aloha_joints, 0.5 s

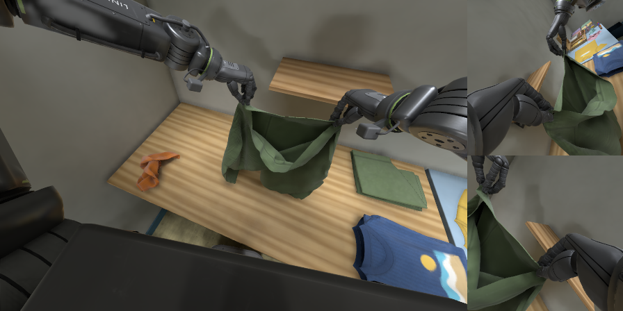R joints 72 68 -51 142 58 -78 56, 451 -183 481, 29 8 -95, 92 24 30, 0, tips 11 33 105, 19 42 105, 4 47 106, -11 39 102, -24 40 92. L joints 143 31 -146 110 15 21 100, 495 43 476, 10 -28 -95, -33 89 -30, 0, tips 10 -33 105, 18 -42 105, 3 -45 106, -10 -38 102, -23 -40 92. Torso joints 885. Base. Head 10 55. Camera 125 12 744, 56 10 -82, 18 -98 0
[2.488, 0.546, -2.554, 1.923, 0.269, 0.361, 1.745, 0.00, 0.010, -0.033, 0.105, 0.018, -0.042, 0.105, 0.003, -0.045, 0.106, -0.010, -0.038, 0.102, -0.023, -0.040, 0.092, 1.261, 1.182, -0.897, 2.471, 1.004, -1.363, 0.984, 0.00, 0.011, 0.033, 0.105, 0.019, 0.042, 0.105, 0.004, 0.047, 0.106, -0.011, 0.039, 0.102, -0.024, 0.040, 0.092, 0.885, 0.000, 0.000, 0.000, 0.176, 0.962]

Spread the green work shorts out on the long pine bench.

[2.529, 0.595, -2.471, 1.846, 0.123, 0.485, 1.925, 0.00, 0.016, -0.063, 0.090, 0.016, -0.026, 0.099, 0.004, -0.036, 0.102, -0.010, -0.038, 0.102, -0.023, -0.041, 0.092, 1.537, 1.179, -1.010, 2.429, 1.126, -1.388, 1.006, 0.00, 0.016, 0.064, 0.090, 0.015, 0.025, 0.097, 0.004, 0.038, 0.101, -0.011, 0.039, 0.102, -0.023, 0.040, 0.092, 0.884, 0.000, 0.000, 0.000, 0.176, 0.960]
